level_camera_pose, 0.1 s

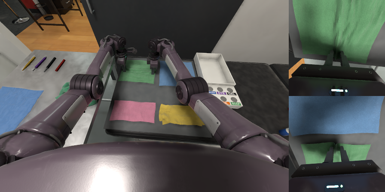R 61 550 547, 0 100 0, -4 0 -100, 21. L -146 549 573, 0 100 0, -4 0 -100, 20. Base. Camera 568, 0 85 52, 100 0 0
R515637387500600500496500400021 L464637393500600500496500400020 B500500500

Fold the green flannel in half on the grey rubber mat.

R515638387500600500496500400020 L464638393500600500496500400020
